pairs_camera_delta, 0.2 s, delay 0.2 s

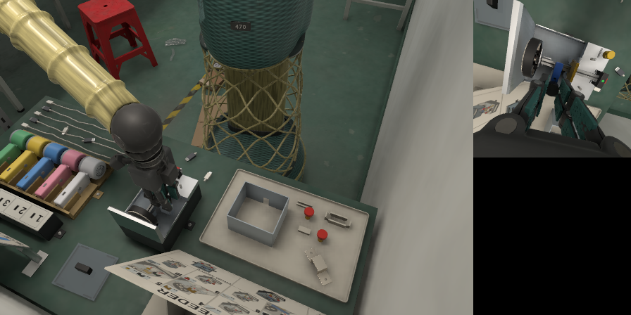R -164 89 787, 4 61 79, 40 -74 54, 22. Base. Camera 815, -4 -61 -79

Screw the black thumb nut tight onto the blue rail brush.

position x=+1 y=-1 z=-1 rotation rx=+0.0 ry=-0.2 rz=-0.4 grip=+15 | base forward=+0 left=+0 turn_left=+0.0
